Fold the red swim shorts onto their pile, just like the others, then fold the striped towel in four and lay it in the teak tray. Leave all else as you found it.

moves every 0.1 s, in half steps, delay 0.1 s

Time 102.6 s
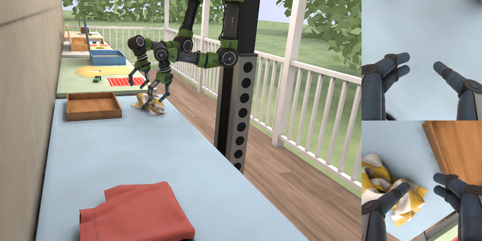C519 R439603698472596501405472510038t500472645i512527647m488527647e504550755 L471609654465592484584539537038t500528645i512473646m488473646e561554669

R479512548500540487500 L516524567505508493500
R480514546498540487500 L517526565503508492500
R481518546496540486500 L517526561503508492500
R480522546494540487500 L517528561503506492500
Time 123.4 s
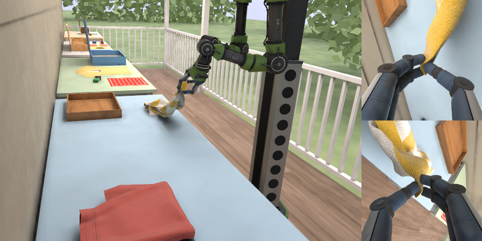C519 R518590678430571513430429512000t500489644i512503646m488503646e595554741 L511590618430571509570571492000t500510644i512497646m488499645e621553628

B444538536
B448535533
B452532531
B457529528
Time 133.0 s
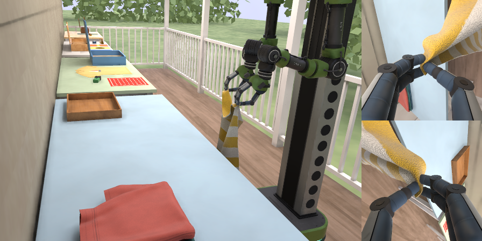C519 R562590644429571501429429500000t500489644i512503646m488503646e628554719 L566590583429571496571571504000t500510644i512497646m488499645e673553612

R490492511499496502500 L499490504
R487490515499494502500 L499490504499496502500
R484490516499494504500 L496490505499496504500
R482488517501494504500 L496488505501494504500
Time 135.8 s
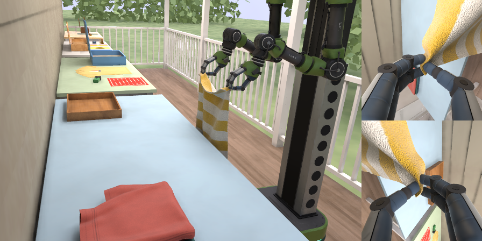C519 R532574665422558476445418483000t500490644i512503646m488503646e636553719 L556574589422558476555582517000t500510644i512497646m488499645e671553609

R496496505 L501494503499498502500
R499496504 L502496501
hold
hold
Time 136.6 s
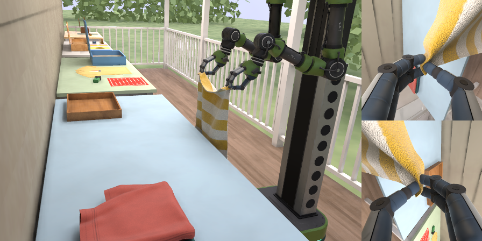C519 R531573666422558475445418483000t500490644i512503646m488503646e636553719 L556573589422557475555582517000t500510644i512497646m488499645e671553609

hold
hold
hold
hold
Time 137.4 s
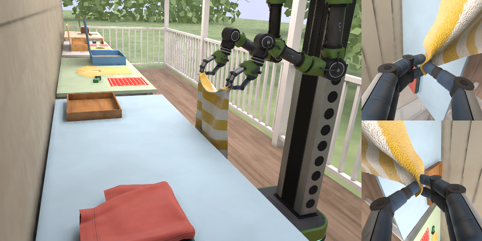C519 R531573666422558475445418483000t500490644i512503646m488503646e636553719 L556573589422557475555582517000t500510644i512497646m488499645e671553609

hold
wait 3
R500498500 L500498500
R497496501 L497498497
R492496499 L494496494
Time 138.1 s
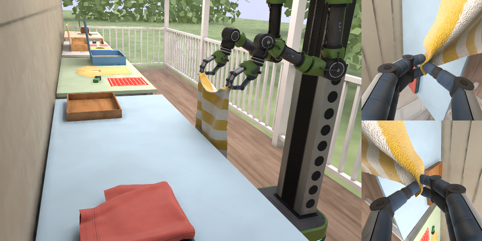C519 R531573666422558475445418483000t500490644i512503646m488503646e636553719 L556573589422557475555582517000t500510644i512497646m488499645e671553609

R487496500 L490496492
R481496500 L485494489
R477494499 L482494486
R471492499502498501500 L477492482501500498500
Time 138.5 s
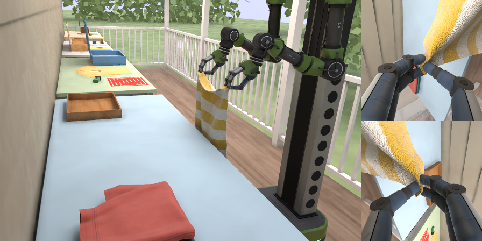C519 R529573666422558475445418483000t500490644i512503646m488503646e634553718 L554573588422557475555582517000t500510644i512497646m488499645e669553609

R465490497 L471492480
R459490495 L464490480
R454488493501500498500 L461490479
R451488490 L454488479501498498500
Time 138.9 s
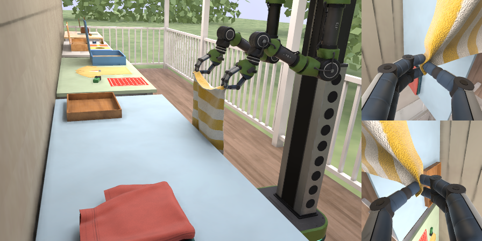C519 R524572665422558475445418482000t500490644i512503646m488503646e629554715 L549572585422558475555581517000t500510644i512497646m488499645e663554608

R447484487501500496500 L450486479
R446484486501500496500 L446484480501500496500
R444484484501500496500 L446484480502500494500
R444484484502500494500 L446484480
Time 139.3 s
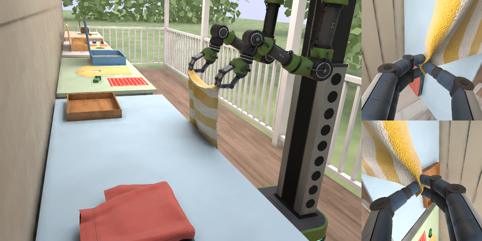C519 R516570663423559476444419482000t500490644i512503646m488503646e620554710 L542570582423559475556581518000t500510644i512497646m488499645e654554607

R443484481 L443482481504500495500
R443484481502498494500 L443482481
R443482481 L443482481501500496500
R444482484502500494500 L445484482501500496500
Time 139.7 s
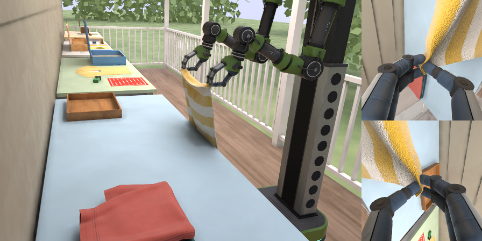C519 R506568660425562476441421481000t500489644i512503646m488503646e610552705 L532568578425562476559579519000t500510644i512497646m488499645e642552604

R444484484 L445484482502500494500
R444484484502500494500 L445484482
R443484481 L443484481502500494500
R443484481501500496500 L443486481
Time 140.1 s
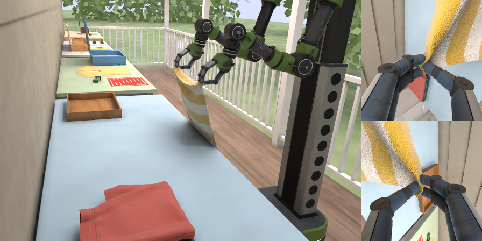C519 R497566658427564477439423480000t500489644i512503646m488503646e600550701 L523566575427564477561577519000t500510644i512497646m488499645e632550602

R445484482501500496500 L443484481501498496500
R445484482501500496500 L445486482501498496500
R445484482501500496500 L445484482501500496500
R447486483501500496500 L449486483501500496500
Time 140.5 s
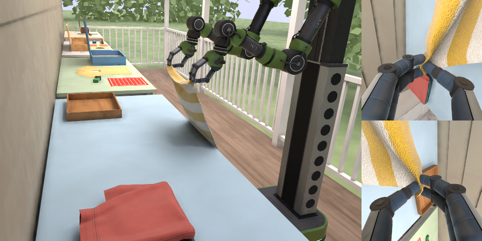C519 R488564654428566477437425480000t500489644i512503646m488503646e590546697 L514564572428566477563575520000t500510644i512497646m488499645e621546599

R450486486501500496500 L451486484501500496500
R454488487 L454488487
R460488487501498496500 L458488488501500498500
R466490489 L465490491501500498500
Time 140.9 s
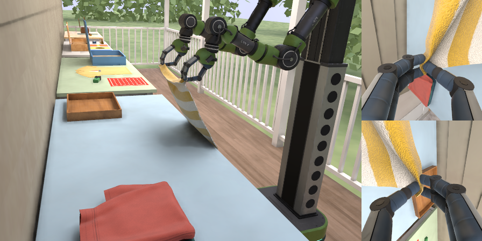C519 R479562652430568478436426480000t500489644i512503646m488503646e582541693 L505562570430568478565573521000t500510644i512497646m488499645e613541597

R471490491 L471490491
R475492492 L477492493501500498500
R481494494501500498500 L481494494
R485494495 L485494495501500498500
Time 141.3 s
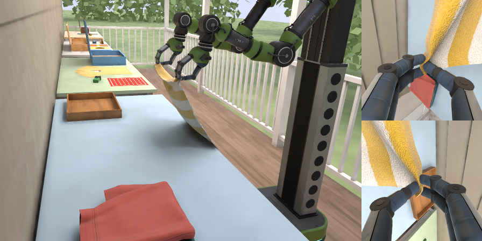C519 R473561650431569477435427479000t500489644i512503646m488503646e575537691 L499561568431569478566573521000t500510644i512497646m488499645e606537595

R490496497 L490496497
R494496498
hold
L502498501
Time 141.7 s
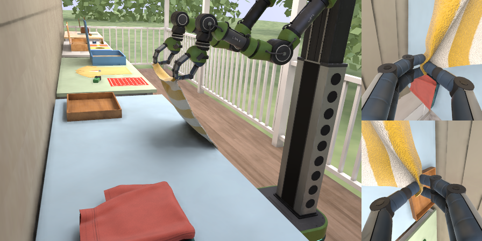C519 R471560649432569478434428479000t500489644i512503646m488503646e574536691 L497560567431569478566572521000t500510644i512497646m488499645e605535595

hold
hold
hold
hold
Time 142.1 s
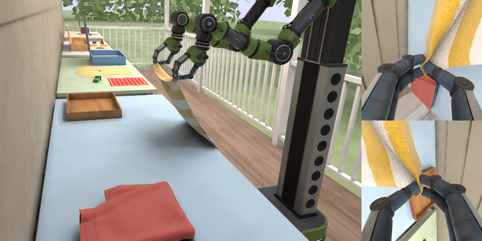C519 R471560649431569478434428479000t500489644i512503646m488503646e574536691 L497560567431569478566572521000t500510644i512497646m488499645e605535595

R504498501
hold
hold
R504496501
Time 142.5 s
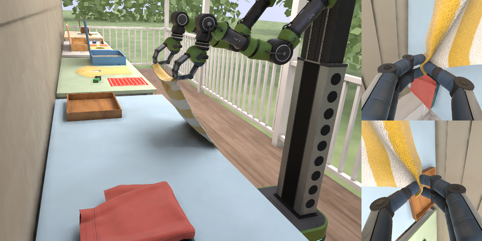C519 R471560649431569478434428479000t500489644i512503646m488503646e574536691 L497560567431569478566572521000t500510644i512497646m488499645e605535595

hold
hold
hold
hold
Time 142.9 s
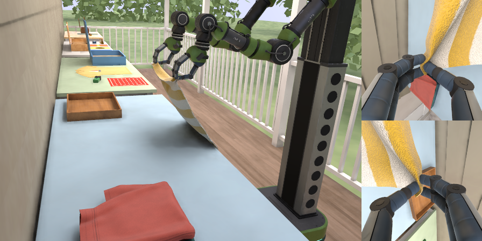C519 R471560649431569478434428479000t500489644i512503646m488503646e574536691 L497560567431569478566572521000t500510644i512497646m488499645e605535595

hold
B504500500
B513500500
B523500500
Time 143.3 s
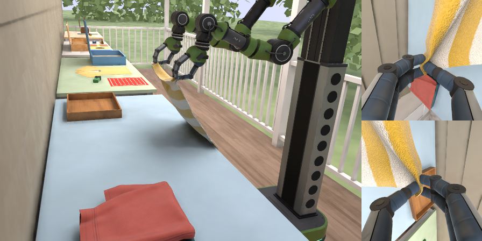C519 R471560649431569478434428479000t500489644i512503646m488503646e573536690 L497560567431569478566572521000t500510644i512497646m488499645e604535595

B532500499
B540500499
B545500499
B548500499
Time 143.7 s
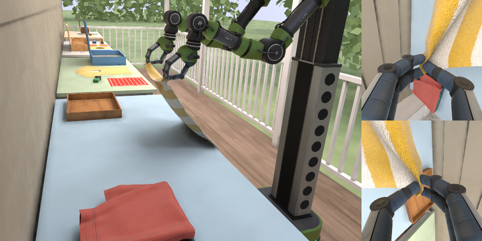C519 R457560645431569478434428479000t500489644i512503646m488503646e557535685 L483561563431569478566572521000t500510644i512497646m488499645e587535589

B548499499
B547499499
B543500499
B537500499
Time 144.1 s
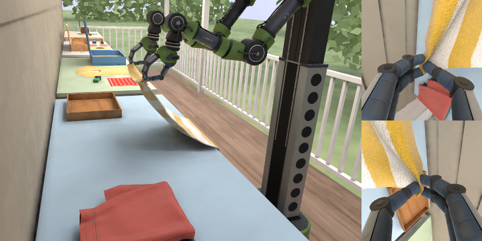C519 R440560640431569478434428479000t500489644i512503646m488503646e543536681 L466561558431569479566572521000t500510644i512497646m488499645e573535585

B529500499
B520500500
B510500500
hold
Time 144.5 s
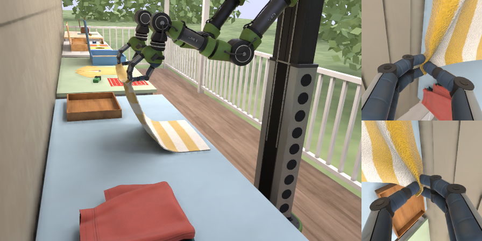C519 R427561637432570478434428479000t500489644i512503646m488503646e531536677 L453561554431570479567572521000t500510644i512497646m488499645e561536581

hold
R506496502
hold
hold
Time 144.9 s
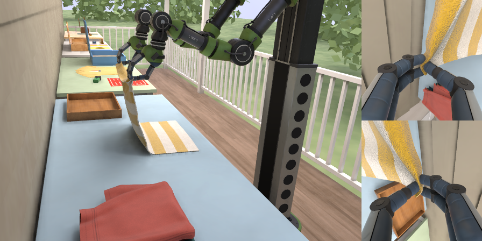C519 R429559637431569478434428479000t500489644i512503646m488503646e531536677 L454560555431569479566572520000t500510644i512497646m488499645e561536581

hold
hold
hold
hold
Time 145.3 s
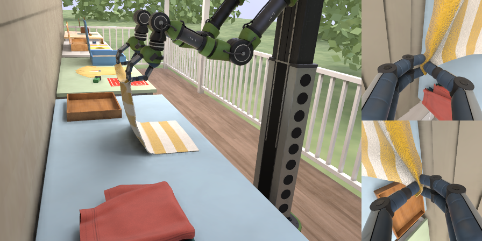C519 R427560636431569478434428479000t500489644i512503646m488503646e530536677 L453561554431570479566572521000t500510644i512497646m488499645e560535581

hold
R502498501
hold
hold
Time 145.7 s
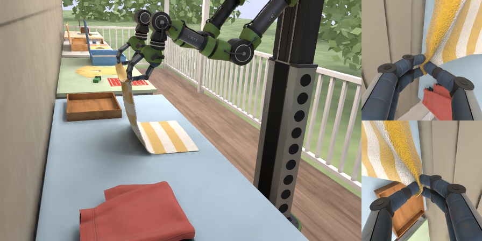C519 R428560637431569478434428479000t500489644i512503646m488503646e530536677 L453560554431569479566572521000t500510644i512497646m488499645e560535581

hold
hold
hold
hold
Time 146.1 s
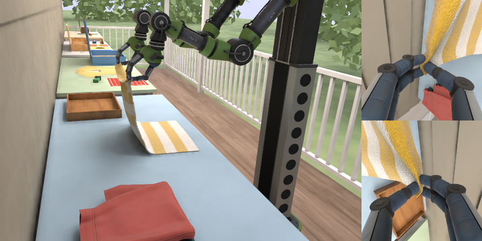C519 R427560636431569478434428479000t500489644i512503646m488503646e530536677 L453560554431569479566572521000t500510644i512497646m488499645e560535581

L502498501
hold
hold
hold
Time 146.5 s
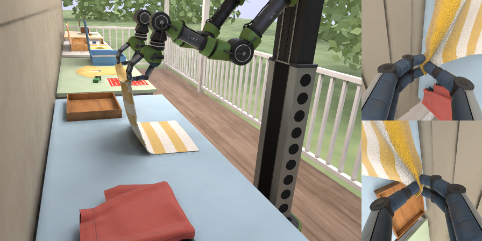C519 R428560636431569478434428479000t500489644i512503646m488503646e530536677 L453560554431569479566572521000t500510644i512497646m488499645e560535581

hold
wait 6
R502500501 L502500501
R502502501 L503502499
R500508500 L503508499
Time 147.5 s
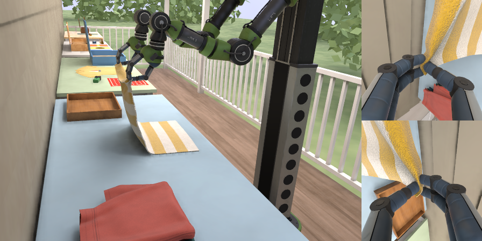C519 R427560636431569478434428479000t500489644i512503646m488503646e530536677 L453561554431569479566572521000t500510644i512497646m488499645e560535581

R498512499 L501512496
R498518499 L501516496
R498522499 L502520494
R497526501 L502526494
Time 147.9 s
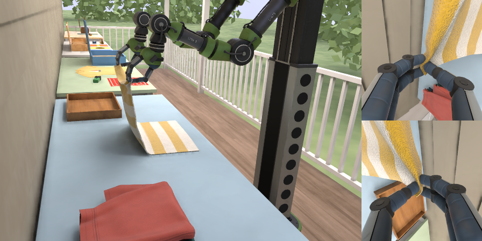C519 R427563636431569478434428479000t500489644i512503646m488503646e530536677 L453563554431569479566572521000t500510644i512497646m488499645e561536581

R497530501 L502530494
R497536501 L502534494500498500500
R500542500 L504540493
R501546503 L504546493499498502500
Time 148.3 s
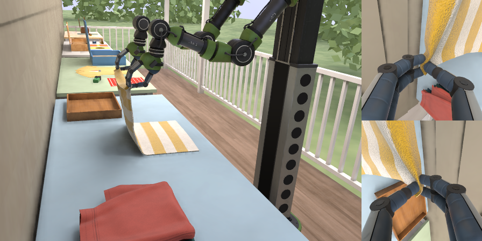C519 R426568636431569478434428479000t500489644i512503646m488503646e531536677 L453568553431570479566572521000t500510644i512497646m488499645e561536581

R505550504 L508550494
R511552506499500502500 L513552498
R518554510 L520554502
R524554512 L526554504499500502500
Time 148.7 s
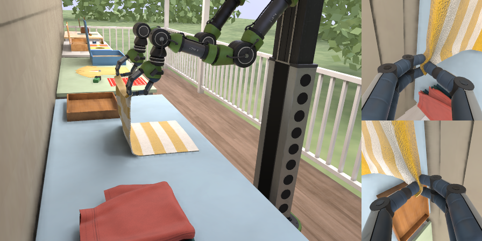C519 R427576637431569478434428479000t500489644i512503646m488503646e532537678 L454576552431569478566572521000t500510644i512497646m488499645e563537581

R527552513499500502500 L529552507
R530552512 L533552508499500504500
R534552513499500504500 L533550508
R534550513 L535550509
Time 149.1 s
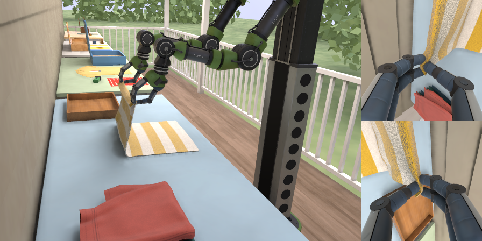C519 R431586639430568478435427480000t500489644i512503646m488503646e538541681 L458586553430568478565573520000t500510644i512497646m488499645e570542583

R538548512 L537548510499500504500
R540546513499498504500 L540546513
R542544513 L542544513
R544544514 L544542514499498502500
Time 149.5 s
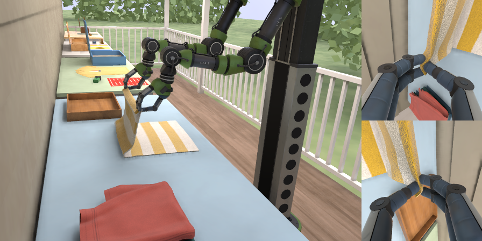C519 R436592640429567477436426480000t500489644i512503646m488503646e543544683 L463592554429567478564574520000t500510644i512497646m488499645e575544584

R544542514499500504500 L544542514499498504500
R544542514 L544542514
R544540514 L544540514499500504500
R546540515501500503500 L546540513
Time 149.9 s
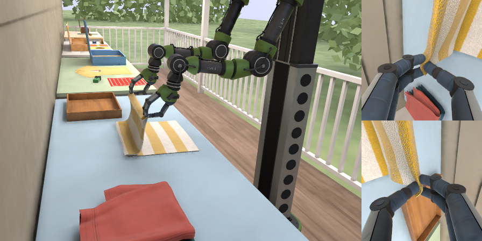C519 R443600642428566477437425480000t500489644i512503646m488503646e552548686 L470600557428566477563575520000t500510644i512497646m488499645e584548586

R546540515 L548540513
R545540517499500504500 L546540515499500504500
R545540517499500504500 L546540515
R545540517499500504500 L546542515499500504500
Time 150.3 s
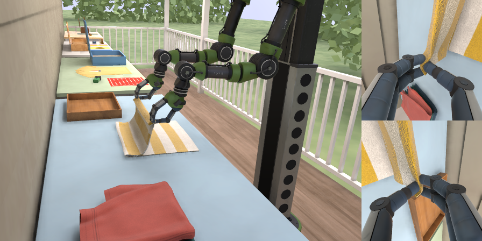C519 R449606644427565477438424480000t500490644i512503646m488503646e557550688 L477606559427565477562576520000t500510644i512497646m488499645e589550588

R544540514499500504500 L544540514499500504500
R544542514499500504500 L544542514499500504500
R546544515499500504500 L544542514499500504500
R544542514498500506500 L544542514498500506500
